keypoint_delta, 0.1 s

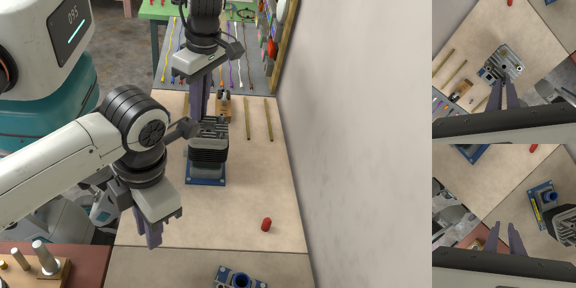R -72 506 282, 0 100 0, 61 0 -79, 22. L -1 480 583, 0 100 0, -60 0 -80, 10. Base. Camera 644, 6 70 71, 100 -8 0

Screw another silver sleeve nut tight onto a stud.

R500500500 L500501500490500494513500505 B500500500
